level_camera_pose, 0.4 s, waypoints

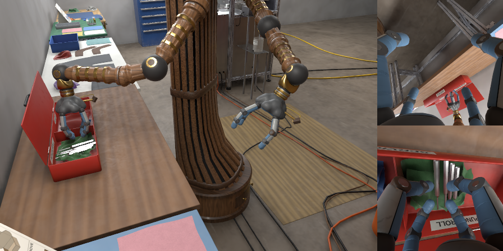R -542 677 1104, 8 97 -23, -32 -19 -93, 43, tips 0 -31 179, 32 0 179, 0 31 179, -31 0 179. L 232 608 960, -57 81 -15, 29 2 -96, 160, tips 0 89 179, 90 0 179, 0 -90 179, -90 0 179. Base. Camera 1599, -2 51 86, 100 3 0
R365669526508597477468481407043t500500500i500500500m500500500r500500500 L558652490443581485529502404160t500500500i500500500m500500500r500500500 B500500500

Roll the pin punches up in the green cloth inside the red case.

R368659518499600493469493405043t500499500 L558652490443581485528502404159i501500499m500501500r500500499
